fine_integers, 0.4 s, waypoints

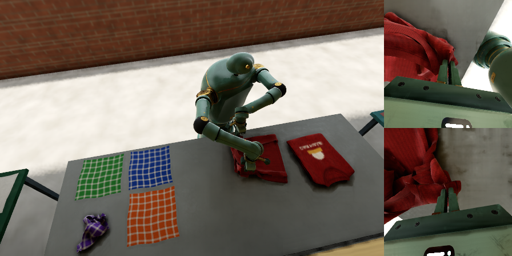R 583 -305 937, 0 -1 -100, 77 -63 1, 5. L 368 -178 940, 0 0 -100, -93 36 0, 5. Base. Camera 830 -810 1955, -53 33 -78, 57 82 -4
58296,-30465,93686,28283,13396,-69,549,36820,-17752,93965,-17787,25881,-39,488,0,0,0

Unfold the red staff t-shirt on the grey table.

58255,-30500,93706,28282,13398,-64,702,36779,-17779,93972,-17781,25881,-34,672,-4275,-7819,10
